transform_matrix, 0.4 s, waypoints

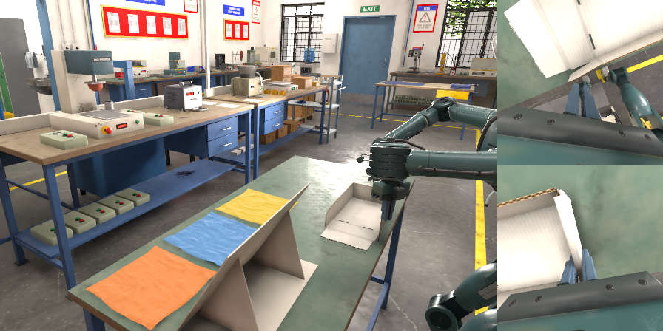R 462 -237 38, 0 0 -100, -1 -100 0, 9. L 364 59 97, 0 0 -100, -60 -80 0, 7. Base. Camera 214 1141 621, 50 -80 -33, -84 -54 1
right matrix: 1.000 -0.007 0.000 0.462 -0.007 -1.000 0.003 -0.237 0.000 -0.003 -1.000 0.038; gripper: 0.009
left matrix: 0.797 -0.604 -0.001 0.364 -0.604 -0.797 0.003 0.059 -0.003 -0.002 -1.000 0.097; gripper: 0.007
base: 0.000 0.000 0.000

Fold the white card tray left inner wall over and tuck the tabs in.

right matrix: 1.000 -0.009 -0.003 0.462 -0.008 -1.000 0.003 -0.237 -0.003 -0.003 -1.000 0.038; gripper: 0.007
left matrix: 0.934 -0.357 -0.002 0.356 -0.357 -0.934 0.002 0.057 -0.003 -0.001 -1.000 0.086; gripper: 0.000
